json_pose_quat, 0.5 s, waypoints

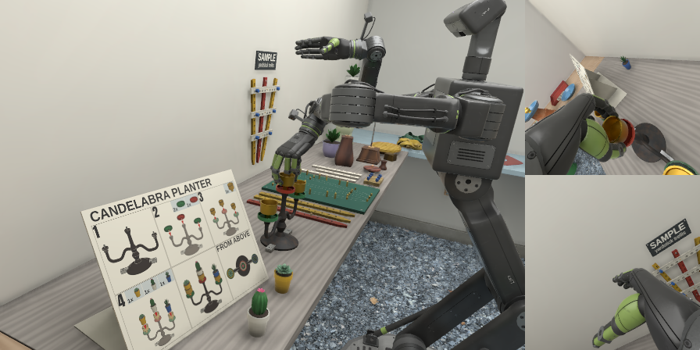R 505 -122 570, 62 75 -23, 78 -61 13, 96, tips 15 -12 123, 21 106 124, 4 106 125, -13 107 122, -28 104 102. L 487 167 202, -1 1 -100, -59 -81 0, 44, tips 14 -12 125, 24 -71 126, 6 -72 126, -10 -40 66, -21 -39 60. Base. Camera 296 1258 545, 22 -93 -29, -96 -26 9
{"right": {"position": [0.505, -0.122, 0.570], "rotation": [0.224, -0.687, -0.380, -0.577], "gripper": 0.096, "thumb": [0.015, -0.012, 0.123], "index": [0.021, 0.106, 0.124], "middle": [0.004, 0.106, 0.125], "ring": [-0.013, 0.107, 0.122], "little": [-0.028, 0.104, 0.102]}, "left": {"position": [0.487, 0.167, 0.202], "rotation": [0.004, -0.950, 0.312, 0.007], "gripper": 0.044, "thumb": [0.014, -0.012, 0.125], "index": [0.024, -0.071, 0.126], "middle": [0.006, -0.072, 0.126], "ring": [-0.010, -0.040, 0.066], "little": [-0.021, -0.039, 0.060]}, "base": [0.000, 0.000, 0.000]}

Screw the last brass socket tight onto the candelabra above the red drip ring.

{"right": {"position": [0.505, -0.122, 0.569]}, "left": {"position": [0.487, 0.165, 0.202], "rotation": [0.002, -0.876, 0.481, 0.006], "gripper": 0.025, "thumb": [0.017, -0.041, 0.119], "index": [0.022, -0.055, 0.121], "middle": [0.006, -0.057, 0.120], "ring": [-0.010, -0.040, 0.063], "little": [-0.020, -0.039, 0.056]}}
